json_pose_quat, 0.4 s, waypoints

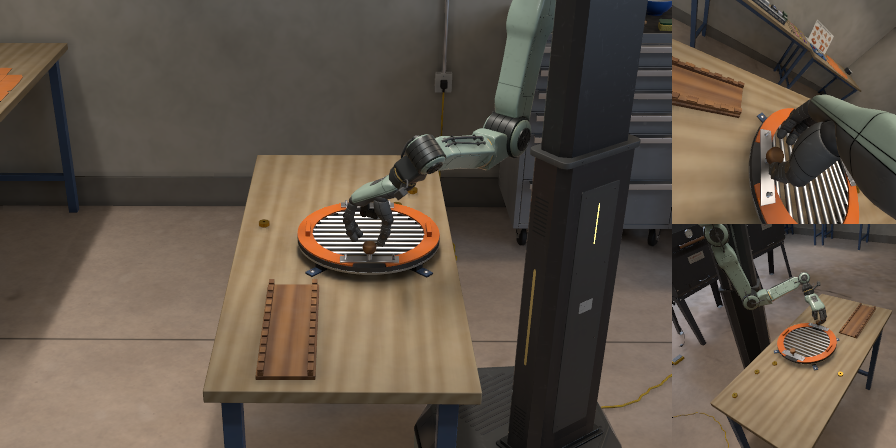R 78 484 109, 3 0 -100, 89 45 3, 44, tips 19 25 149, 31 88 150, 8 87 149, -13 49 80. Base. Camera -1507 1653 1140, 74 -50 -45, -56 -83 0
{"arm": {"position": [0.078, 0.484, 0.109], "rotation": [0.013, 0.525, 0.851, 0.008], "gripper": 0.044, "thumb": [0.019, 0.025, 0.149], "index": [0.031, 0.088, 0.150], "middle": [0.008, 0.087, 0.149], "ring": [-0.013, 0.049, 0.080]}, "base": [0.000, 0.000, 0.000]}

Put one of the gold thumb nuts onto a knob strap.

{"arm": {"position": [0.155, 0.499, 0.147], "rotation": [0.011, 0.428, 0.904, 0.005], "gripper": 0.045, "thumb": [0.020, 0.024, 0.148], "index": [0.031, 0.088, 0.149], "middle": [0.008, 0.087, 0.150]}}
